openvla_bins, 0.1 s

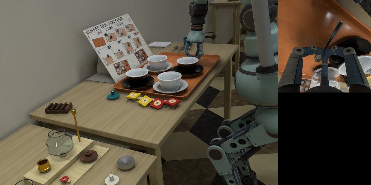R 291 -177 1520, 0 93 36, -53 30 -79, 2, tips 0 -11 132, 7 4 132, -7 4 132. Base. Camera 1305, -11 -90 -41

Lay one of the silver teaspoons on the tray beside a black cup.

128 129 128 126 128 130 0 128 128 128 128 128 128 128 128 128 128 128 128
